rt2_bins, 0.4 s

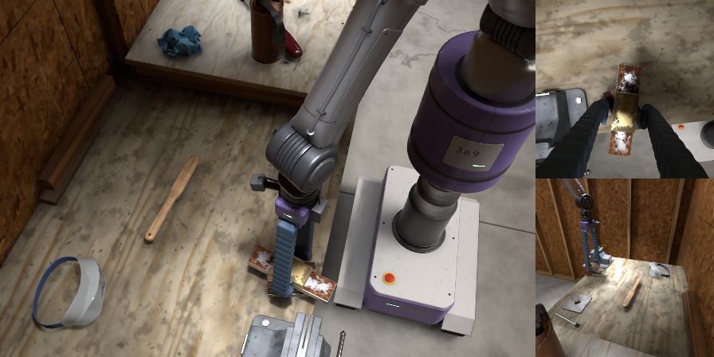R 572 -373 87, 0 0 -100, -97 24 0, 67. Camera 1052 -299 1139, -55 -15 -83, -25 97 0

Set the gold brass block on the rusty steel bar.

0 128 128 133 128 128 128 148
